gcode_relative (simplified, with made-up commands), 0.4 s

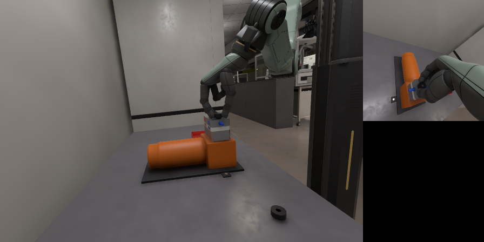R 415 468 183, 0 0 -100, 93 -36 0, 18, tips 20 38 148, 31 74 150, 8 74 150, -14 51 67. Camera 391 964 260, 27 -94 -19, -96 -26 -10

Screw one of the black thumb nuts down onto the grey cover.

G91 G1 X-0.4 Y0.3 Z0.2 A0.0 B0.0 C1.5 S18.6
M100 (thumb) -2.0 -24.1 8.1
M100 (index) 1.5 12.2 3.9
M100 (middle) -0.3 11.4 4.8
